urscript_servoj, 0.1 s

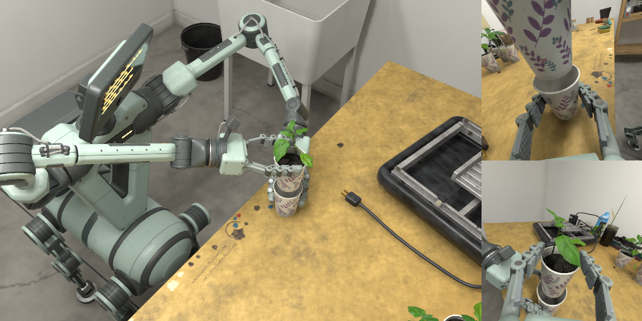R joints 149 15 -124 115 20 -27 -50, 561 167 198, 69 70 -17, 71 -71 0, 70. L joints -38 106 38 116 160 -28 115, 561 169 47, 47 -82 -34, -87 -50 0, 61. Torso joints 231. Camera 944 -476 1002, -43 52 -74, 78 63 -1
servoj([2.5990, 0.2614, -2.1682, 1.9985, 0.3484, -0.4745, -0.8778]) # right
rq_move(101) # right
servoj([-0.6613, 1.8579, 0.6553, 2.0190, 2.7981, -0.4807, 1.9994]) # left
rq_move(122) # left
set_torso([0.231])

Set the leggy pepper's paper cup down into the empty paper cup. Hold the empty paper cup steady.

servoj([2.5875, 0.2651, -2.1656, 2.0049, 0.3371, -0.4845, -0.8776]) # right
rq_move(107) # right
servoj([-0.6627, 1.8587, 0.6562, 2.0184, 2.7990, -0.4805, 1.9987]) # left
